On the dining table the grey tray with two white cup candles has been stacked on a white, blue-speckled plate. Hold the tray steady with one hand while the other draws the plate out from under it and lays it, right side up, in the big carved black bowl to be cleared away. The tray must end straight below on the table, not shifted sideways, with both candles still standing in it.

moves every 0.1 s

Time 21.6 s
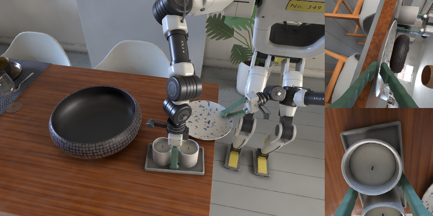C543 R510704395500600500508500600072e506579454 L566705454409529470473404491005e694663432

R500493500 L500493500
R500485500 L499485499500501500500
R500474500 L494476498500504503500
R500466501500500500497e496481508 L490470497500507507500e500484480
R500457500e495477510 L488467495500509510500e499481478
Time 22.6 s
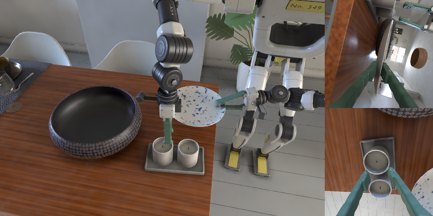C543 R501675398504599490502510599044e495563472 L553683450401515493486401495005e691648416

R459489519484490495500 L471482487500508509500e484489497
R462489521484489495500 L471481487500508509500
R466490526484489494500 L472481487500508509500
R469492530485490494500 L474482488500507508500
R473493534485490495500 L484489492500503506500
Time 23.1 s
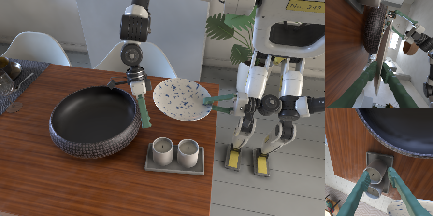C543 R481669411518592464486539591044e481570508 L538674443401502510497400496005e682641414

R477493537485490495500 L494495497
R483494540484490495500 L501499499501499502500
R487494541484490495500
R491495542485489495500 L500498500500500503500
R495495543485489495500
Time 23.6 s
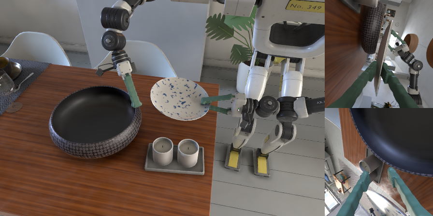C543 R472666432535576444475564572044e481591539 L537673442401501510499400496005e681641415

R501495543485489495500e513531536
R506495543485490494500 L501498500501500503500
R510494542486490494500
R515494540485489495500
R520495538485488495500
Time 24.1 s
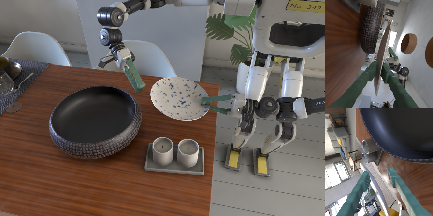C543 R475664454552554434471584546044e488605557 L537673442401499510500400495005e681642416

R524495536485489494500
R526495535485489494500e506493515
R526495533486489495500e503488511
R517497520491493497500e499491505
R506498507 L500498500
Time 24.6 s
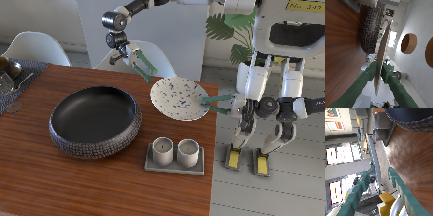C543 R487661471567533433473594519044e491604565 L537673442401499510500400495005e681642416

R501499500500499499500
R501500500
R502501499501500500490
R509502493501500501500
R516503486500500503482
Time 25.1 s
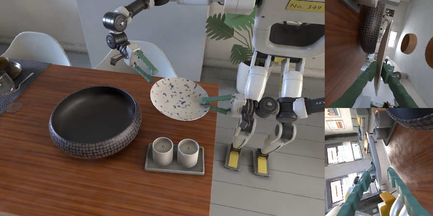C543 R489662470568533434473594519035e492604565 L537673442401500510500400495005e680642416

R518504483500500503500
R517504485501500503500
R514504487
R512505489
R511505489
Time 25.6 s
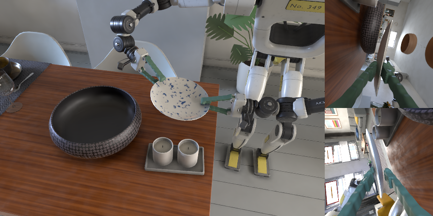C543 R497664462566536434469593520026e494611567 L537673442401500510500400495005e680642416

R510505491
R506503494
R502501498
hold
R501500501500500500474
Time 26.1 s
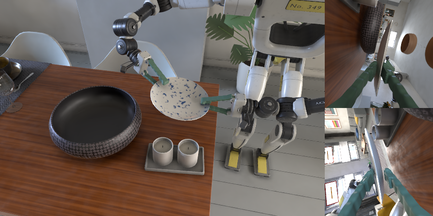C543 R500666459566536434469593520026e495613566 L537673442401499510500400495005e680642416

hold
R500500500
hold
hold
hold
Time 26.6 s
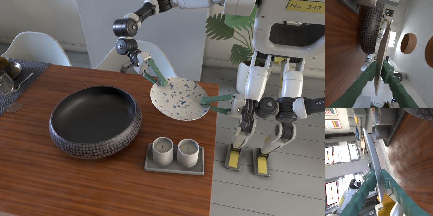C543 R500666459566536434470593520006e495613566 L537673442401499510501400496005e680642416

hold
hold
L501499500501501499528
hold
hold
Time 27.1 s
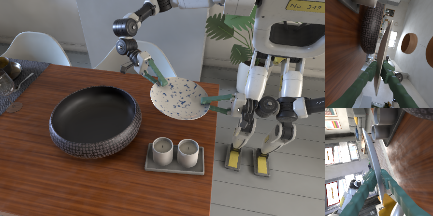C543 R500666459566536434470593521005e495613566 L537673442401500510500400496010e680641415

L500500501501500501500
hold
hold
L503501500
L511502499
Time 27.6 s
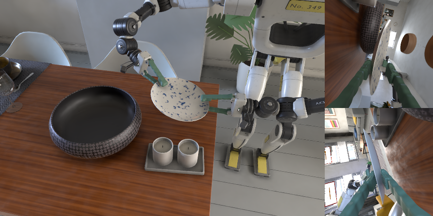C543 R500666459566538435468592521005e495612566 L537673442401499510501400495034e681642416

R499495500498501498500 L521502498e516498490
R488484499499504499500 L527501497
R476472497500508499500 L530501496500500500526
R468467496500510499500 L533502497
R466468496500510498500 L536502496e530497489
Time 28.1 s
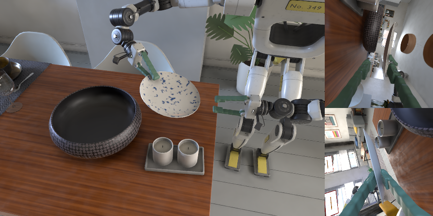C543 R489656458558539428470592527005e496612568 L553674441400500510500400495049e693641410

R464472495501510498500 L539502496e531496489
R461477494501510499500 L538502496
R458482494500511499500 L524502497
R455485494500511499500 L509501499
R452491495501512499500
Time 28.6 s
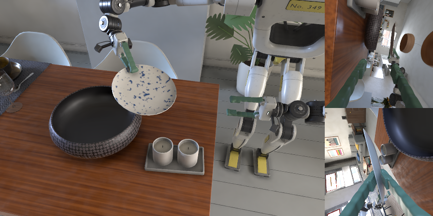C543 R469646455544542421477591535005e493608565 L566675439400499510500400495060e705640407

R450494494501512499500
R451499494501512499500
R453502494501511500500
R455507494501511500500
R459512495501511500500
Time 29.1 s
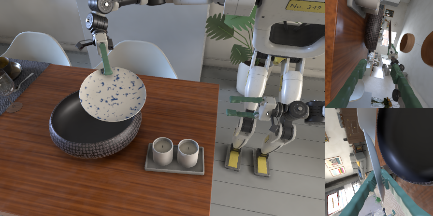C543 R442648452526546415486589544005e488603557 L565675439401499510500400495060e705640407

R464517496501511500500
R468520497500510500500
R472524497500510500500
R476526498500509501500
R487517499500505501500
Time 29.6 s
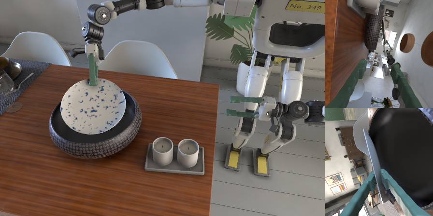C543 R426660450510549414494587549005e486604552 L565675439401499510500400495060e705640407

R496505500
R500498499498500500500
R501498500
hold
hold
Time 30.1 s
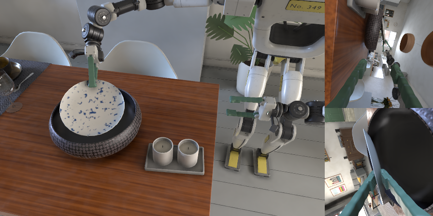C543 R426661450510550414494587549005e486604552 L565675439401499510500400495060e705640407

R501498501497500500500
hold
hold
R501497500
hold
hold
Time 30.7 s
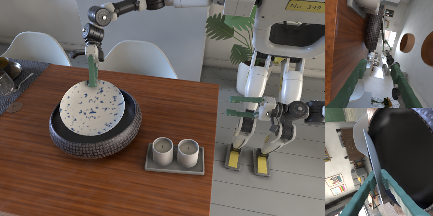C543 R426661450509549413494587549005e486605552 L565675439401499510500400495060e705640407

R501511498500500500500
R501523496503500500500
R501529495506500500500
R501526495506500501500
R501522497504500501500
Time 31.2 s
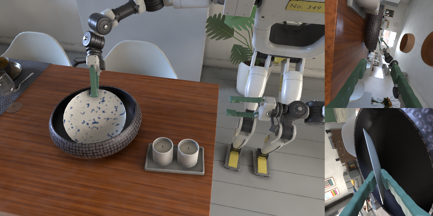C543 R426674448509558419493582557005e485604548 L565675439401499510500400495060e705640407

R501516498501500500500
R501513500500500500500
R500512500502500500510
R500507500
hold
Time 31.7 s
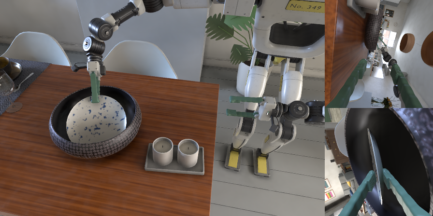C543 R426680447509561421493580560016e484603545 L565675439401499510500400495060e705640407

hold
R500500500501500500508
R500504500506500501500
R501508500511500502507
R501511500513500502500
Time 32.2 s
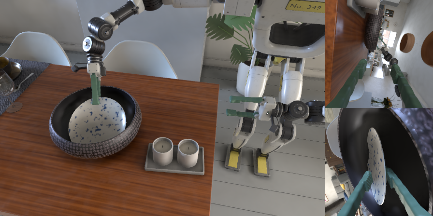C543 R427683447508569428492573568032e483601543 L565675439401499510500400495060e705640407

R500512500513500501508
R496510502511501502500e492460477
R497509502509500502500e494460473
R501510501507500500500e495471473
R503510498506500500507
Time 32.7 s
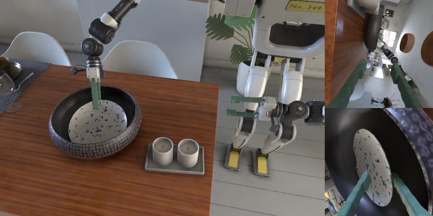C543 R426688448506579440491561579041e479584531 L566675439401499510500400495060e705640407

R501511496507500501500
R500514496508500501504
R500516496509499501500
R500515498508500501504
R500513498507500501500
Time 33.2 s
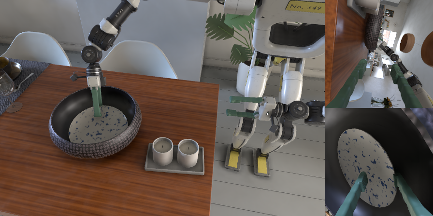C543 R427695447506587451490549587056e479581518 L565675439401499510500400495060e705640407

R499511499505500501500
R499508499505500501500
R500504500506500502500
R500502503508500502500
R500501506509500501500
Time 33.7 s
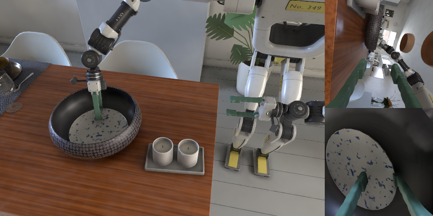C543 R426700447504592461489539591056e479581510 L565675439401499510500400495060e705640407

R499501505507500501500
hold
hold
hold
R500499505504500500500
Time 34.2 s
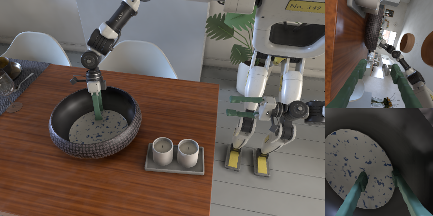C543 R426700449503594467489533594056e480580507 L565675439401499510500400495060e705640407

R499498510507500501500
R499489509
R499481507501500500500
R500475505497500499500
R500473503494500499500
